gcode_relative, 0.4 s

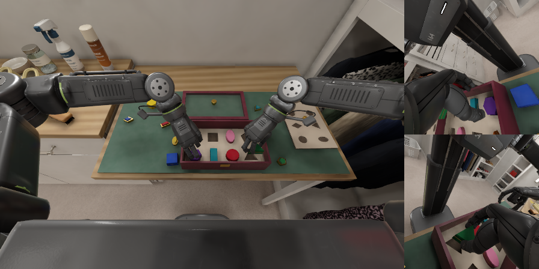R 354 -174 93, -13 -7 -99, -49 87 0, 29, tips 12 15 104, 20 52 106, 5 61 105, -8 34 48, -18 34 44. L 349 38 112, 9 -18 -98, 89 46 0, 49, tips 13 -8 105, 20 -70 105, 5 -70 105, -9 -34 56, -18 -33 50. Base. Head 0 57. Camera 124 0 539, 54 0 -84, 0 -100 0

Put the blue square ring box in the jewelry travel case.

T1 G91 G1 X-0.1 Y0.3 Z-25.8 A0.0 B0.0 C0.0 S14.0
T1 M100 (thumb) 0.7 0.2 -1.0
T1 M100 (ring) -1.0 0.8 -0.5
T2 G91 G1 X-2.2 Y49.6 Z-25.2 A-3.8 B-1.3 C-15.4 S51.0
T2 M100 (middle) 0.0 0.4 -1.0
